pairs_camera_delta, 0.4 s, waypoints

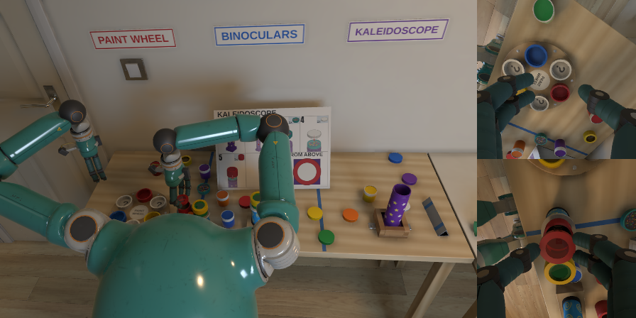R -183 125 1136, 8 74 66, 20 -66 72, 36, tips 0 -27 146, 12 26 146, -12 26 146. L -463 40 1176, 7 75 66, -37 -60 71, 50, tips 0 34 145, 12 -33 146, -12 -33 147. Base. Camera 984, -7 -74 -67

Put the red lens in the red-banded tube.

R: position x=+2 y=+13 z=+14 rotation rx=+0.0 ry=+0.0 rz=+0.0 grip=-15 thumb thumb_x=+0 thumb_y=+5 thumb_z=-1 index index_x=+0 index_y=-3 index_z=-1 middle middle_x=+0 middle_y=-3 middle_z=-1 | L: position x=+0 y=+0 z=+0 grip=+1 thumb thumb_x=+0 thumb_y=+0 thumb_z=+0 index index_x=+0 index_y=+0 index_z=+0 middle middle_x=+0 middle_y=+0 middle_z=+0
